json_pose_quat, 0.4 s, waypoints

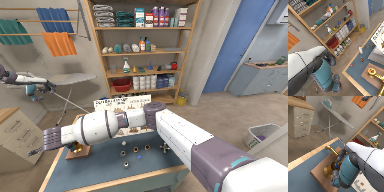R 516 357 106, 1 -1 -100, 96 28 0, 19, tips 23 30 134, 25 84 135, 9 54 88. L 722 502 341, 0 0 -100, -92 40 0, 24, tips 24 -28 133, 25 -89 135, 9 -54 92. Base. Camera 123 -17 708, 79 -15 -59, -18 -98 0
{"right": {"position": [0.516, 0.357, 0.106], "rotation": [0.004, 0.600, 0.800, 0.000], "gripper": 0.019, "thumb": [0.023, 0.030, 0.134], "index": [0.025, 0.084, 0.135], "middle": [0.009, 0.054, 0.088]}, "left": {"position": [0.722, 0.502, 0.341], "rotation": [0.002, 0.548, -0.836, -0.001], "gripper": 0.024, "thumb": [0.024, -0.028, 0.133], "index": [0.025, -0.089, 0.135], "middle": [0.009, -0.054, 0.092]}, "base": [0.000, 0.000, 0.000]}

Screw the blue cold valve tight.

{"right": {"position": [0.517, 0.360, 0.108], "rotation": [-0.004, 0.237, 0.971, 0.004], "thumb": [0.024, 0.031, 0.133], "index": [0.025, 0.085, 0.135], "middle": [0.009, 0.055, 0.092]}}
